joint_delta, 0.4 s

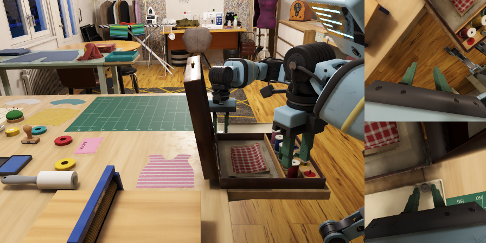R joints 128 37 -86 85 99 -90 -42, 589 -188 23, 0 16 -99, 100 1 0, 30. L joints 150 56 -84 105 113 -112 -3, 455 300 182, 0 -1 -100, -84 -54 0, 42. Torso joints 294. Base. Camera 652 885 523, 7 -91 -40, -100 -6 -3

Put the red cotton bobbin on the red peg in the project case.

R497500500498501500498500 B500500500
